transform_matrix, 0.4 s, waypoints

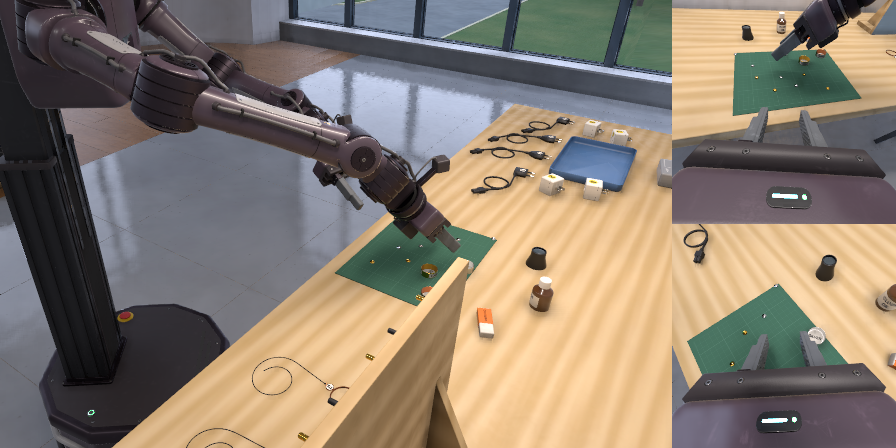R 741 -347 45, 64 23 -73, 34 -94 0, 45. L 614 -198 52, 52 -69 -50, -80 -60 0, 45. Camera 451 -1196 602, 8 85 -52, 100 -9 1
right matrix: 0.689 0.339 0.641 0.741 0.246 -0.941 0.233 -0.347 0.682 -0.003 -0.732 0.045; gripper: 0.045
left matrix: 0.298 -0.801 0.520 0.614 -0.401 -0.599 -0.693 -0.198 0.867 -0.002 -0.499 0.052; gripper: 0.045

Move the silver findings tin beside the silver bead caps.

right matrix: 0.689 0.339 0.640 0.745 0.246 -0.941 0.234 -0.355 0.682 -0.003 -0.732 0.048
